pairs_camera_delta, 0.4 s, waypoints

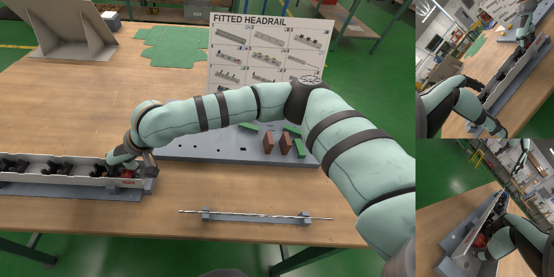R -206 90 501, -5 65 76, -100 -5 -2, 16, tips 12 19 104, 12 58 105, 5 38 53. L -444 87 340, -5 65 76, -13 75 -65, 81, tips 13 10 103, 18 -89 104, 3 -90 105. Base. Head -18 42. Camera 467, 4 -65 -76

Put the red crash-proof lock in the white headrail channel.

R: position x=+1 y=-11 z=-13 rotation rx=+0.0 ry=-0.1 rz=+0.1 grip=+3 thumb thumb_x=+0 thumb_y=-1 thumb_z=+0 index index_x=+0 index_y=+2 index_z=+0 middle middle_x=+0 middle_y=-1 middle_z=+2 | L: position x=+0 y=+0 z=+0 | base forward=+0 left=+0 turn_left=+0.0
